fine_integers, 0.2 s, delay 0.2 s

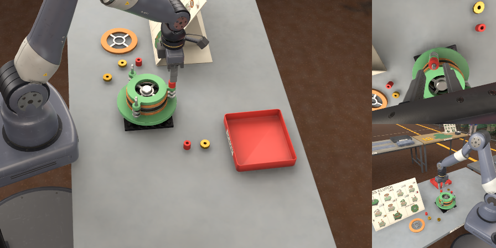R 492 7 964, 1 0 -100, -30 -95 0, 35. Base. Camera -95 -1137 2277, 31 56 -77, 90 -44 5
49153,667,96351,31022,-4830,118,3472,0,0,0

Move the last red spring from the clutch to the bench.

49172,693,92887,31028,-4831,120,3472,-19,11,0
